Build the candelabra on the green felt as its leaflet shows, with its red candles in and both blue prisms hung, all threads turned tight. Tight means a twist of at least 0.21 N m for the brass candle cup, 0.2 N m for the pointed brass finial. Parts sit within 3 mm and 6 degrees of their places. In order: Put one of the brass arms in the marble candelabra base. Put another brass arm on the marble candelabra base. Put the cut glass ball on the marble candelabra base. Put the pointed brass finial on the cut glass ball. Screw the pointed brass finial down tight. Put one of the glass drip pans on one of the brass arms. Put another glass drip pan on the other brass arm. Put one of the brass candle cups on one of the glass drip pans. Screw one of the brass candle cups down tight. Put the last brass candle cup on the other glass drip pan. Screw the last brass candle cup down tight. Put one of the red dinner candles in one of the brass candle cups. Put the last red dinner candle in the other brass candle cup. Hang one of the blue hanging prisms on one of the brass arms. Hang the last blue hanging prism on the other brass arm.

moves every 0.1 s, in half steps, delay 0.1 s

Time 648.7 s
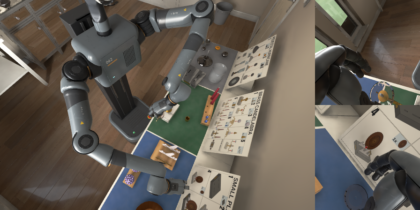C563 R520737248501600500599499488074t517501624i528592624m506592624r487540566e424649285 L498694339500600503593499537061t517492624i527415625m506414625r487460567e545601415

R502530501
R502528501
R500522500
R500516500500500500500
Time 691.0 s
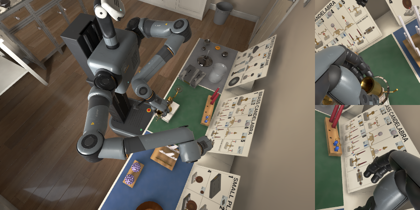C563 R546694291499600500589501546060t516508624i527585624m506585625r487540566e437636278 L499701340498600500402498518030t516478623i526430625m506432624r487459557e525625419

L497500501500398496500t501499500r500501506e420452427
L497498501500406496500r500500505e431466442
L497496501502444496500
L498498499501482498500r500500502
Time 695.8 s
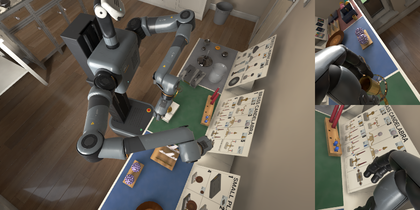C563 R546694291499600500589501546060t516508624i527585624m506585625r487540566e437636278 L500701341500600507534493594032t516479623i526431625m506430624r486457556e533627441

L497498501494420498500
L497500501494414498500m500501500
L497500501495404496500
L498500499497398497500e488502442
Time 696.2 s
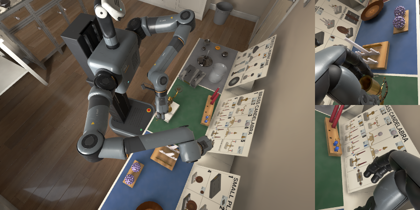C563 R546694291499600500589501546060t516508624i527585624m506585625r487540566e437636278 L499701341498600505472495596031t516478623i526430625m506431624r486457556e533627441

L498500499497398497500
L498500499498398495500e469494415
L498500499498396495500
L497500501498396495500i500498500m500498500r500501502e458506415
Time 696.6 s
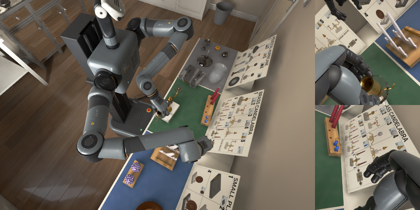C563 R546694291499600500589501546060t516508624i527585624m506585625r487540566e437636278 L499701340497600501413497549031t516478623i526430625m506431624r486457556e529628427

L497500501500398496500t500499500r500502506e446488418
L497500501500398496500i500499499r500503506e426450423
L499500502500398496500r500502507e413436428
L497498501502416496500e435464448
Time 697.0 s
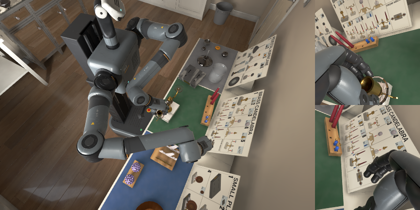C563 R546694291499600500589501546060t516508624i527585624m506585625r487540566e437636278 L499701340500600499404499473032t516478623i526429624m506430624r487460562e518624410

L497498501501456498500r500500504
hold
hold
hold
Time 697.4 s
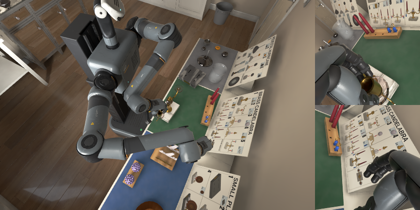C563 R546694290499600500589501546060t516508624i527585624m506585625r487540566e437636278 L499700340501600499415501447032t516477623i526429624m506430624r487460567e510620403

L498500499502506501500t500495500i500503500m500504500
L498500499502516501500
L500500500499532502500m500504500
L499498502501550503500t500501500i500503500m500504500
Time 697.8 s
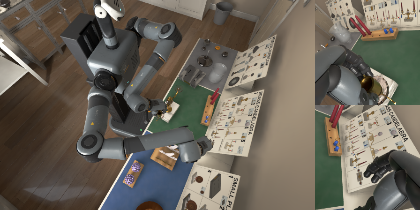C563 R546694290499600500589501546060t516508624i527585624m506585625r487540566e437636278 L499701340501600500411501454025t516474623i525432624m506433624r487460567e510619403

L499498502501572503500m500504500e523478538
L500500500500590504500i500498500m500504500
L498500499502598505500t501496499i500499500m500500499
L497500501502598505500t501491499i500502500m500502499r500500497e541488572
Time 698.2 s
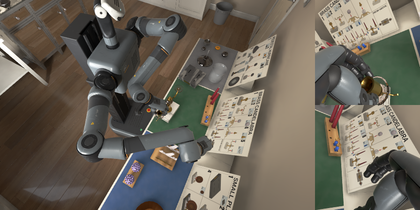C563 R546694291499600500589501546060t516508624i527585624m506585625r487540566e437636278 L499700340499600501401499511025t516475623i525431624m506436625r487460567e516615412

L498500499502598505500t501488497i500505499m500504498
L498500499503600503500t501490498i500506499r500500497e541504581
L498500499500600504500t501490498i500506499m500506498r500500497
L498500499502598505500r500500497e527506570
